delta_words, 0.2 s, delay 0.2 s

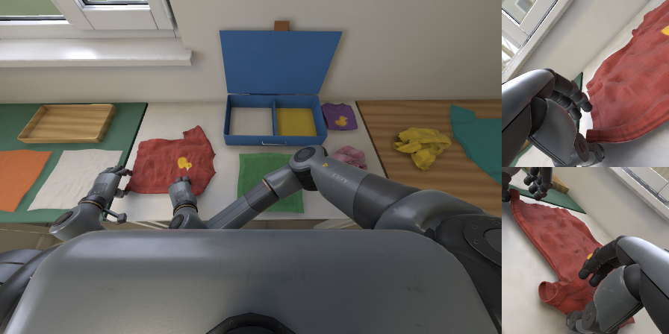R -245 593 188, -13 95 29, -42 -32 85, 46, tips 17 15 124, 26 77 125, 6 78 125, -15 77 121. L -472 593 237, -15 90 41, 1 42 -91, 45, tips 17 -16 124, 26 -78 125, 6 -77 124, -15 -77 121. Base. Head 0 63. Camera 626, 0 89 45, 100 0 0

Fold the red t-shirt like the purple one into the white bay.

R near 3 tipaway 0 close 1t500500500i500500500m500501500r500500500 L near 3 open 1t500500500i500500500m500500500r500500500 B500500500
